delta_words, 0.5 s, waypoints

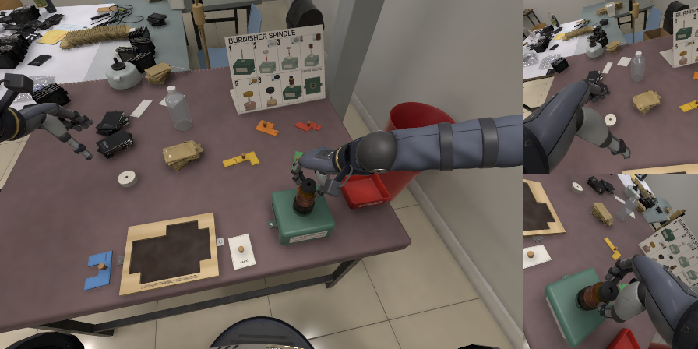R 120 513 347, 0 100 -1, -70 1 71, 42, tips 15 18 124, 24 75 125, 6 75 125, -10 40 66, -22 39 60. L -407 404 407, 39 91 17, 41 0 -91, 96, tips 15 12 123, 21 -106 124, 4 -106 125, -13 -107 122, -28 -104 102. Base. Head 2 53. Camera 712, 0 80 60, 100 0 0

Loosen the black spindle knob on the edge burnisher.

R up 1 away 2 cw 56 open 1t500500500i500500500m500500500r500500500l500500500 L right 0 B500500500 E500499
